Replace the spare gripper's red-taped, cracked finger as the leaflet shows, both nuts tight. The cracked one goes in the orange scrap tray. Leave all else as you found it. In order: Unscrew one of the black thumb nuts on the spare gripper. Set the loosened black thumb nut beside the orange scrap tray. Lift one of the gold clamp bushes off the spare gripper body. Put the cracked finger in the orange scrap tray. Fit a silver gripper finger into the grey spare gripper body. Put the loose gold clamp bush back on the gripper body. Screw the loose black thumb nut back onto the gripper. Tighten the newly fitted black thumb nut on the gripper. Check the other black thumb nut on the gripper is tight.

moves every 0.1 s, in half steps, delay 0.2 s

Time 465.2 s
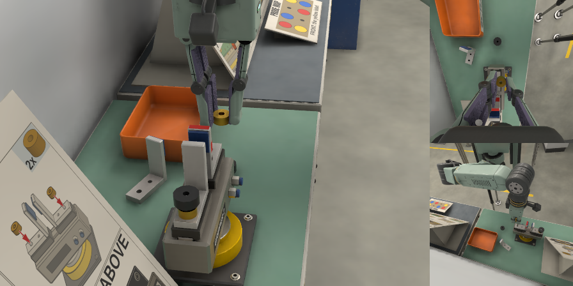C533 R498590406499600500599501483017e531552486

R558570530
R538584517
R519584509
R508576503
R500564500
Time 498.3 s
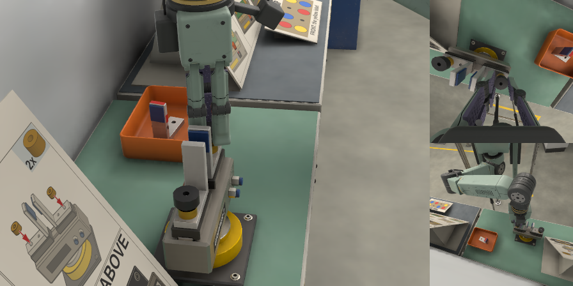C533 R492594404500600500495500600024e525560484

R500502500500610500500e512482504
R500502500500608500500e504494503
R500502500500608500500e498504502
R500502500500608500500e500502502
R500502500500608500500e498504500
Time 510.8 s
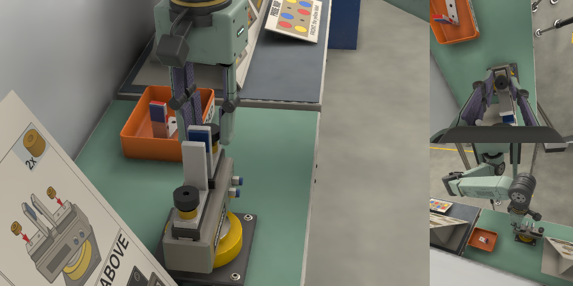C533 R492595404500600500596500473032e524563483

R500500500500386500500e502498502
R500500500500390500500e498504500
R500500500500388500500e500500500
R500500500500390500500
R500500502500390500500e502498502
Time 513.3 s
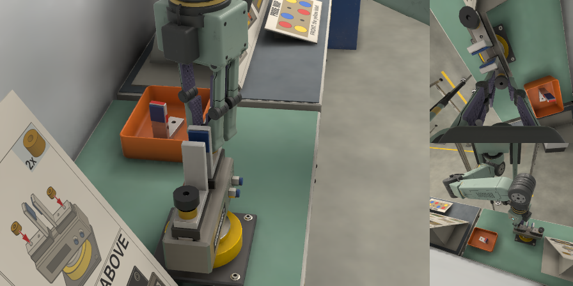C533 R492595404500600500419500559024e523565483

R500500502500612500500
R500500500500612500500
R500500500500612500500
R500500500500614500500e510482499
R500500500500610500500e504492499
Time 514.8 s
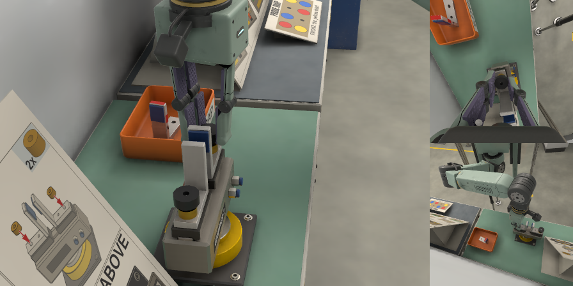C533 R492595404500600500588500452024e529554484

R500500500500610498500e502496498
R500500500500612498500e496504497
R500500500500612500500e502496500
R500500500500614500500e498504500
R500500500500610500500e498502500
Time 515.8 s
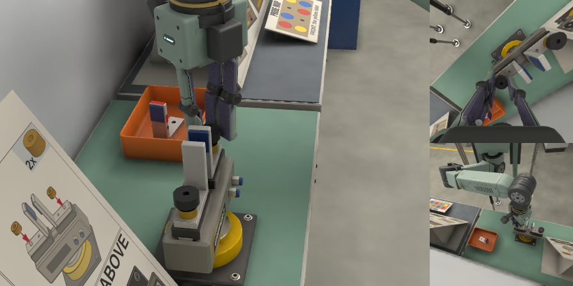C533 R492595404500600500418500443024e528554484

R498500500500568500500
R498500500500524500500
hold
hold
R498500500500500500510
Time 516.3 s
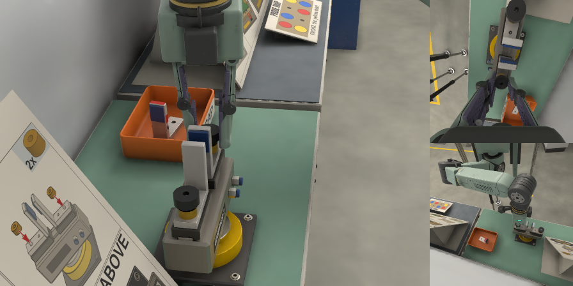C533 R492595404500600500400500499024e530551484

R498500500500500500508
hold
hold
R500500500500492500500
R500500500500454500500
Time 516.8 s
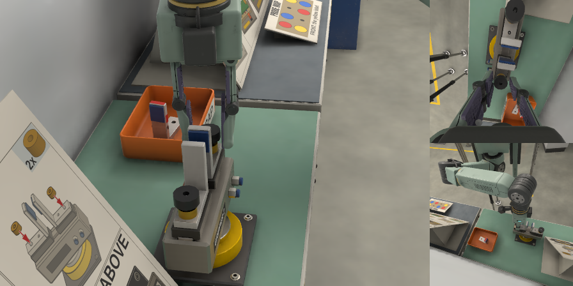C533 R492595404500600500400500499032e530551484

R500500500500414500500
R500500500500394500500
R502500500500390500500
R502500498500388500500
R500500498500388500500e478542495
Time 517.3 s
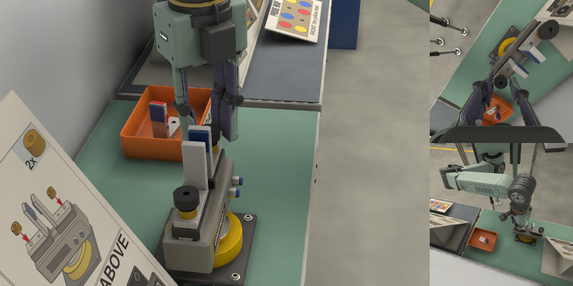C533 R492595404500600500419500442032e528556484

R500502500500390500500e488522496
R500502500500390500500e496508499
R502500500500388500500e498506500
R500500500500388500500e500500500
R500500500500386500500
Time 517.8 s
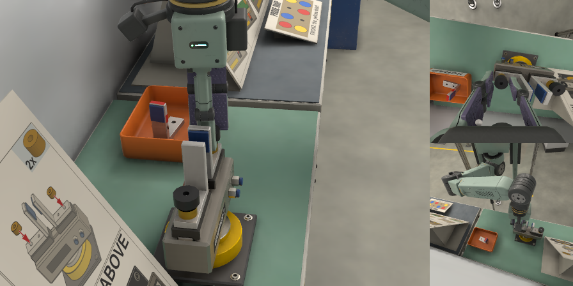C533 R492595404500600500507500400032e524563483

R500498500500388500500e502496502
R500500500500390500500
R500500502500388500500e506492503
R502502500500388500500
R500500502500388500500e504494503
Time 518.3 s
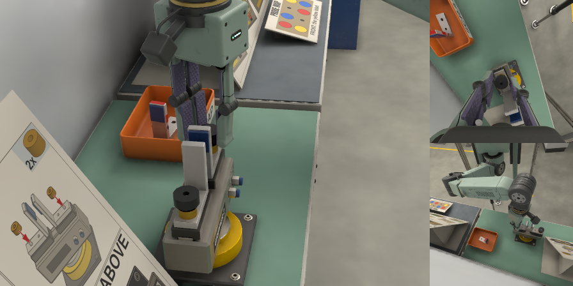C533 R492595404500600500589500454032e523563483

R500500500498390500500e502498502
R500498500500390500500e504494503
R500500500500390500500e500500500
R500500500500390500500e498504500
R500500500500390500500e500500500
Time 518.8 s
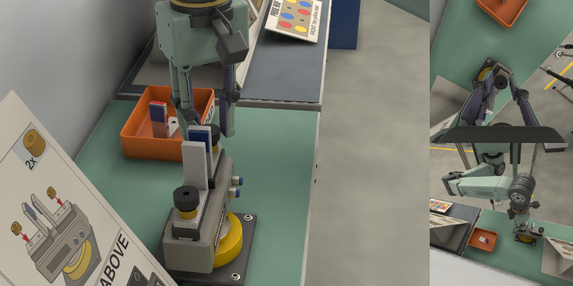C533 R493595404500600500585500552032e524563484

R498500500500390500500
R498500500500388500500e502498502
R500502500500386500500e502500502
R500500502500390500500e506490503
R500500500500388500500
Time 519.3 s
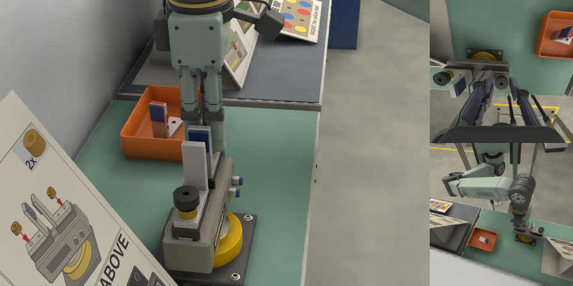C533 R492595404500600500501500600032e524564483

R498498500500388500500e492516497
R500500498500396500500
R500500500500434500500
R500500500500476500500
hold
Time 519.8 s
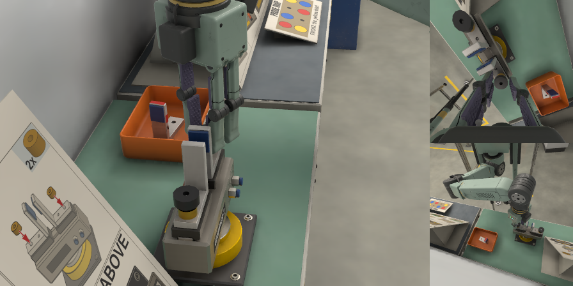C533 R492595404500600500418500558032e522566483

R500502500500500500500
R500502500500500500468
hold
hold
hold
hold
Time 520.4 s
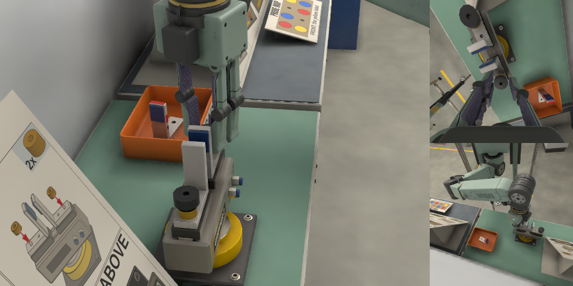C533 R492595404500600500416500554032e522567483

hold
hold
hold
hold
hold
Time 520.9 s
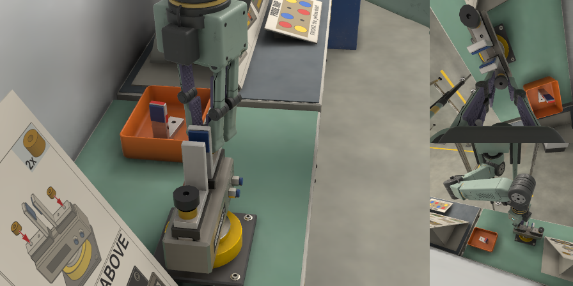C533 R492595404500600500416500554024e522567483

R500500500500508500500
R500500500500546500500
R500500500500586500500
R500500500500608500500
R500500500500612500500
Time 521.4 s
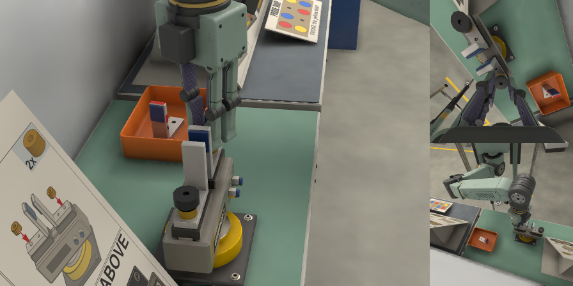C533 R492595404500600500430500571024e522566483

R500500500500610500500
R500500500500612500500e522458503
R500500500500612500500
R500500500500612500500e510480499
R500500500500612500500e500496498
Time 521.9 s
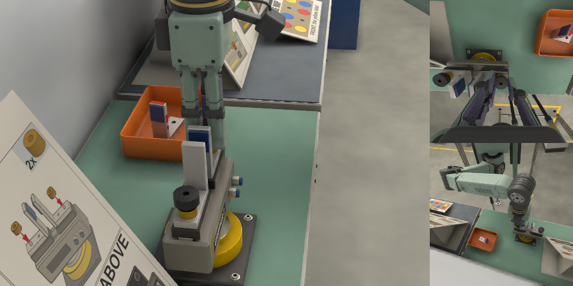C533 R492595404500600500523500597024e527557484

R500500500500612500500e496506499
R500500500500614500500e500498498
R500500500500612500500e498500498
R500500500500612500500e502496500
R500500500500612498500e498500498
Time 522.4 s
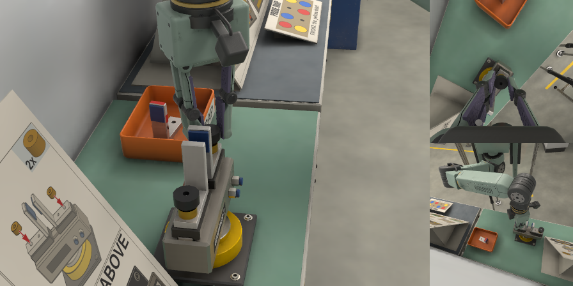C533 R493595404500600500595501531024e529555485

R500500500500614498500e496506497
R500500500500614498500e498504500
R500500500500610498500e498502500
R500500500500610498500e500498500
R500500500498610500500e500502500
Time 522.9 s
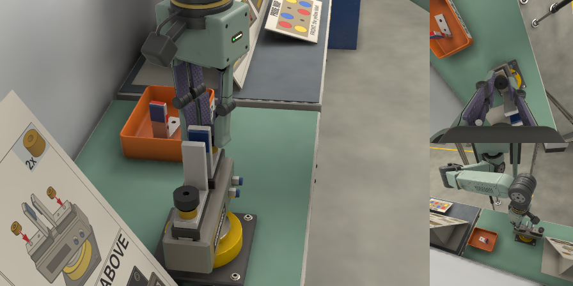C533 R493595404499600500576501435024e528555484

R500500500498612500500e502500500
R500500500498612498500e500502500
R500500500498610498500e500498500
R500500500500612500500e496508501
R500500500500614500500e500500502
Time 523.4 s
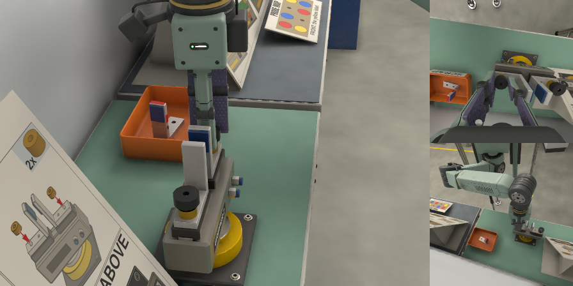C533 R492595404500600500486500401024e529554484

R500500500500614500500e498504502
R500500500500610500500e504494501
R500500500500612500500
R500500500500606500500e506490501
R500500500500566500500
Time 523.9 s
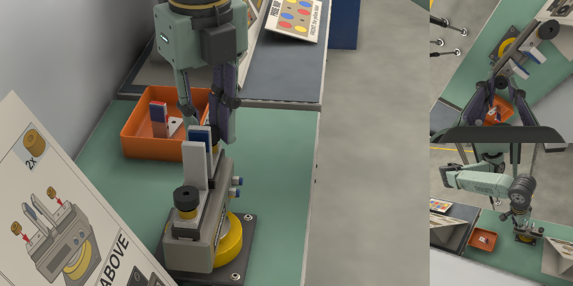C533 R492595404500600500408500460024e528554484

R500500500500524500500e496508501
hold
hold
R500498500500500500510
R500498500500500500508
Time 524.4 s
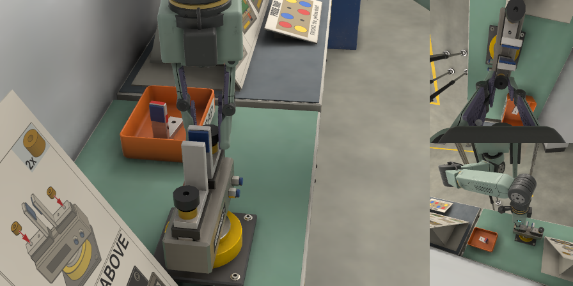C533 R492595404500600500400500499024e529553484

R500500500
hold
R500500500500492500500
R500500500500454500500
R500500500500414500500
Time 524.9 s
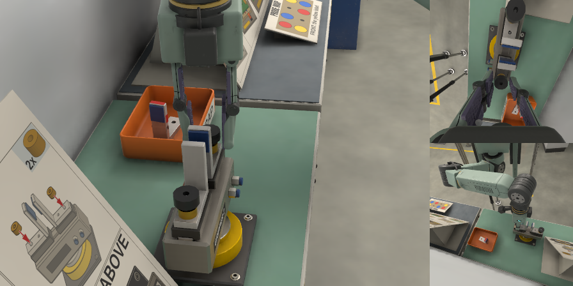C533 R492595404500600500400500499032e529553484

R500500500500394500500
R500500498500390500500e478542495
R500500498500390500500
R500502500500388500500e490520497
R500500500500390500500e498504500
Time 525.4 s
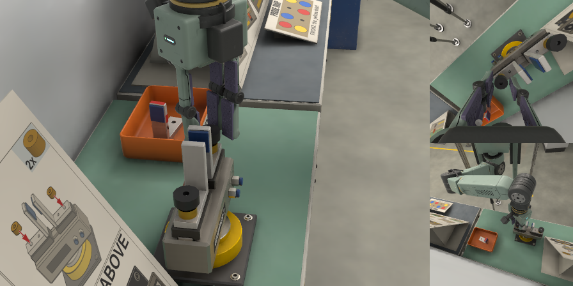C533 R492595404500600500433500426032e525560484

R502500500500390500500e502494500
R500500500500386500500e500498500
R500500500500386500500e498504500
R500500500500388500500e500500500
R500500500500388500500
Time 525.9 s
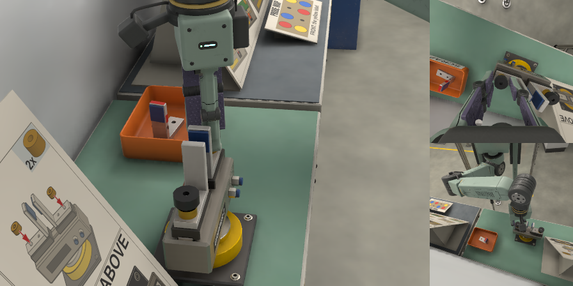C533 R492595404500600500528500404032e524563483

R502500500500390500500e502498502
R500500500500388500500e502500502
R500500502500390500500e505492505
R500500500498390500500e500502502
R500500500500386500500e502498502
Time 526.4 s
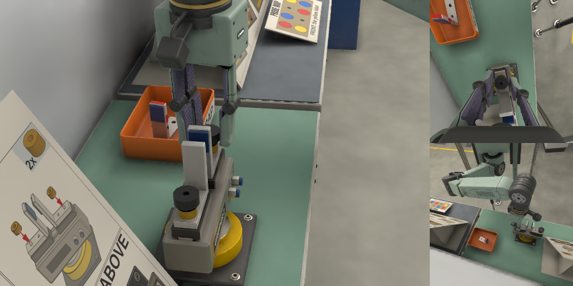C533 R492595404500600500596500473032e524563483

R500500500500388500500e500502500
R500500500500388500500e498506500
R500500500500388500500e500500500
R500500500500388500500e502498502
R500500502500388500500e504494503
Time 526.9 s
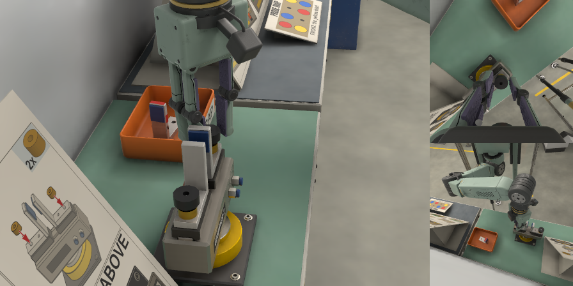C533 R492595404500600500574500568032e524564483

R498500502500388500500
R498500500500390500500e502496500
R500500498500388500500
R500500500500390500500e502498502
R500500500498390500500e500502502
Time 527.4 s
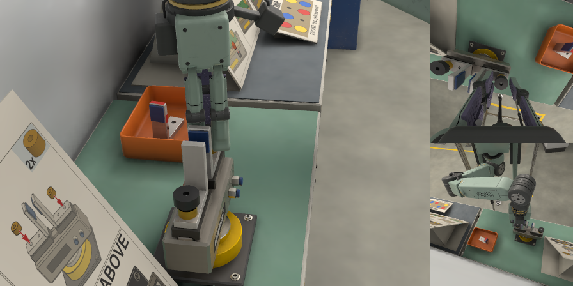C533 R492595404500600500480500598032e524563483

R500500502500396500500
R500500500500434500500
R500502498500476500500
hold
hold
